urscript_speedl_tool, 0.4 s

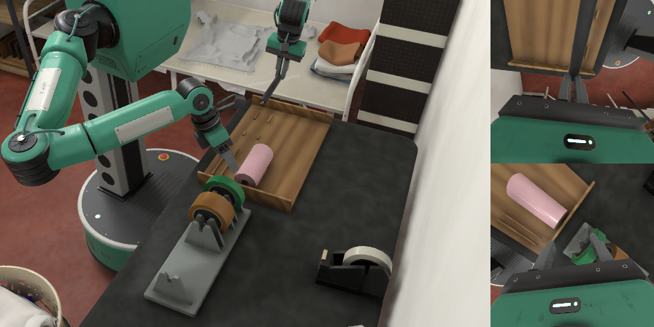R -22 834 928, 37 93 0, 40 -17 -90, 66. L 132 812 1306, -9 99 4, -92 -10 38, 7. Camera 992, 2 67 74, 100 -3 0

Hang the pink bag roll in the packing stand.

speedl(in_tool([0.080, -0.062, 0.035, 0.10, 0.07, -0.66]), a=5) # right
rq_move(102) # right
speedl(in_tool([0.000, 0.000, 0.000, 0.00, 0.00, 0.00]), a=5) # left
rq_move(255) # left
